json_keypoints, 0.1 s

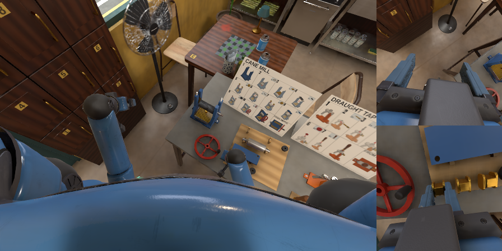R 314 -198 838, 21 -10 -97, -43 -90 0, 25. L 445 314 1125, 55 15 -82, 26 -97 0, 94. Base. Camera 91 4 1708, 43 3 -90, 7 -100 0
{"right": {"points": [289.6, -186.7, 954.7, 323.8, -178.1, 837.8, 304.7, -218.2, 837.7]}, "left": {"points": [378.5, 295.6, 1223.2, 459.6, 258.5, 1124.8, 429.9, 368.6, 1124.8]}, "base": [0.0, 0.0, 0.000]}

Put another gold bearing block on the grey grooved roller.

{"right": {"points": [296.5, -185.3, 981.4, 325.6, -187.4, 864.6, 316.8, -205.9, 864.5]}, "left": {"points": [378.5, 295.5, 1223.2, 459.6, 258.4, 1124.8, 429.9, 368.5, 1124.8]}, "base": [0.0, -0.1, 0.000]}
